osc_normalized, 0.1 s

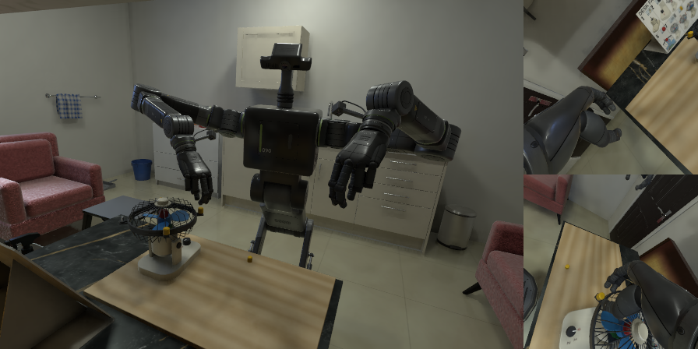R 422 -138 969, -1 0 -100, 53 85 -1, 20, tips 15 29 124, 24 64 125, 7 64 125, -10 40 62, -22 40 56. L 539 259 1082, 0 -1 -100, -91 42 0, 36, tips 15 -21 125, 23 -72 125, 6 -72 126, -10 -40 66, -21 -39 59. Base. Camera 1086 239 1267, -92 -27 -28, -30 95 6

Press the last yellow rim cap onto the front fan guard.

[0.000, 0.000, 0.000, 0.000, 0.000, 0.000, 0.58, 0.000, 0.000, 0.000, 0.000, 0.000, 0.000, 0.000, 0.000, 0.000, 0.000, 0.000, 0.000, 0.000, 0.000, 0.000, 0.000, 0.000, 0.000, 0.000, 0.000, 0.000, 0.25, 0.000, 0.000, 0.000, 0.000, 0.000, 0.000, 0.000, 0.000, 0.000, 0.000, 0.000, 0.000, 0.000, 0.000, 0.000, 0.000, 0.000, 0.000]
